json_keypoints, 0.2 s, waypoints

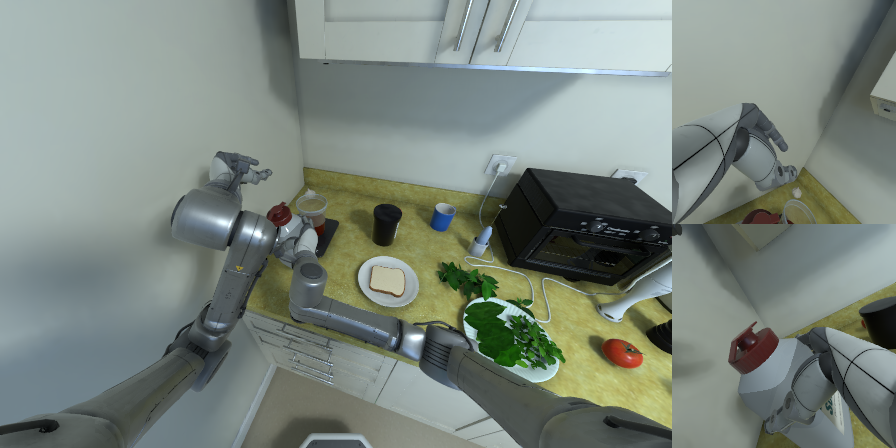R 635 155 183, 59 72 -37, 81 -57 17, 98, tips 10 -4 134, 25 112 132, 6 110 135, -11 110 132. L 621 180 405, 81 -44 -38, -55 -79 -28, 14, tips 15 -29 134, 17 -72 135, 7 -47 80, -11 -44 72. Base. Head 0 41. Camera 141 1 654, 75 0 -66, 0 -100 0
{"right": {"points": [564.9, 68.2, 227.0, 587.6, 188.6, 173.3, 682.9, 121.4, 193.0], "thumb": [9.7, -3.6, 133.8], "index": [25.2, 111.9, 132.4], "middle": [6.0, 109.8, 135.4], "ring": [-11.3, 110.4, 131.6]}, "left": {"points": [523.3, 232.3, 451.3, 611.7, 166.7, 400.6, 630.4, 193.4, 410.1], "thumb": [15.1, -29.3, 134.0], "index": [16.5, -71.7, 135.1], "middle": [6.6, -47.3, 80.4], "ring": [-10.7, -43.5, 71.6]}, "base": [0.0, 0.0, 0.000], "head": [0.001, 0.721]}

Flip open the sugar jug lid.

{"right": {"points": [560.4, 30.1, 230.1, 604.6, 139.0, 172.8, 680.2, 73.9, 201.4], "thumb": [2.7, 29.5, 134.8], "index": [23.9, 93.2, 136.4], "middle": [6.7, 95.0, 135.3], "ring": [-10.4, 105.7, 132.5]}, "left": {"points": [537.6, 201.4, 441.7, 613.1, 128.6, 381.0, 635.1, 153.6, 387.9], "thumb": [14.9, -29.1, 134.0], "index": [15.7, -71.9, 135.4], "middle": [6.5, -47.2, 80.4], "ring": [-10.7, -43.5, 71.8]}, "base": [-0.1, -0.1, 0.000]}
